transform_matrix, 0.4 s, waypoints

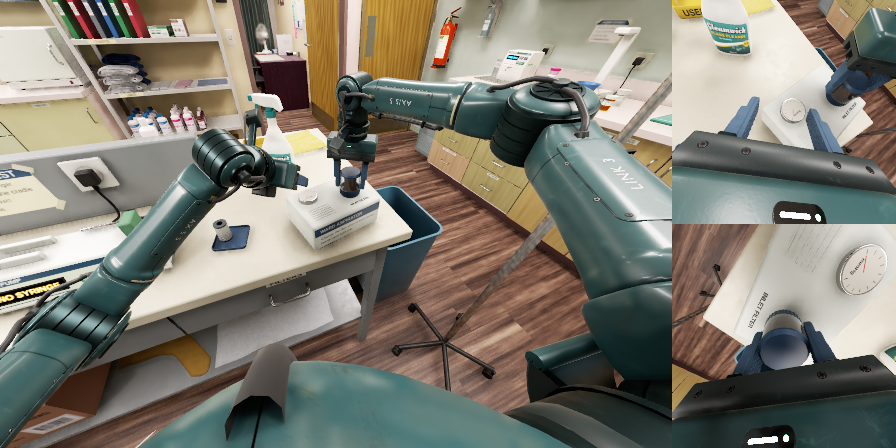R 590 -176 118, 1 0 -100, 43 90 1, 54. L 569 -21 163, 68 -39 -62, -51 -86 -1, 66. Base. Camera 111 -20 435, 71 -18 -68, -24 -97 0
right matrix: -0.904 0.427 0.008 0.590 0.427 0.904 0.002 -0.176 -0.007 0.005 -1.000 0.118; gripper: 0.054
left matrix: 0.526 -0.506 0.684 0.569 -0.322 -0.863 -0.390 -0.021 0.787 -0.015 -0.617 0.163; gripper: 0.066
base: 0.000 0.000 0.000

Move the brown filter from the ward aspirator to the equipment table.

right matrix: -0.951 -0.309 0.004 0.590 -0.309 0.951 -0.001 -0.178 -0.004 -0.002 -1.000 0.123; gripper: 0.048
left matrix: 0.526 -0.506 0.684 0.568 -0.322 -0.863 -0.390 -0.021 0.787 -0.016 -0.616 0.163
